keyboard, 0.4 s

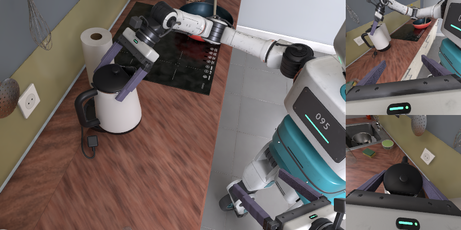R -137 630 617, -59 67 -45, -61 0 79, 120. L 273 624 309, -36 45 82, 93 7 37, 128. Camera 879, 7 78 63, 100 -9 0

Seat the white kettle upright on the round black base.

R> a51 f14 w57 e8 x10
